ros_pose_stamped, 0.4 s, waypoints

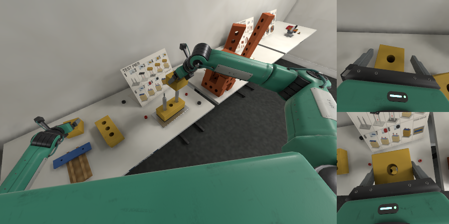R 650 -126 290, 47 32 -82, 57 -83 0, 95. L 557 558 89, 79 25 -56, 31 -95 0, 110. Base. Camera 128 -9 687, 59 -8 -80, -13 -99 0
right_pose: {position: {x: 0.6501, y: -0.1265, z: 0.2902}, orientation: {x: -0.912, y: -0.283, z: -0.286, w: 0.087}}
right_gripper: {position: 0.0953}
left_pose: {position: {x: 0.5574, y: 0.5584, z: 0.0892}, orientation: {x: -0.874, y: -0.138, z: -0.461, w: 0.070}}
left_gripper: {position: 0.1100}
base: {forward: 0.0000, left: 0.0000, turn_left: 0.000}

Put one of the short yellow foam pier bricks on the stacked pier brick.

right_pose: {position: {x: 0.6641, y: -0.1367, z: 0.2820}, orientation: {x: -0.911, y: -0.282, z: -0.287, w: 0.086}}
right_gripper: {position: 0.0950}
left_pose: {position: {x: 0.5569, y: 0.5590, z: 0.0890}, orientation: {x: -0.874, y: -0.138, z: -0.461, w: 0.070}}
base: {forward: 0.0003, left: -0.0003, turn_left: 0.000}
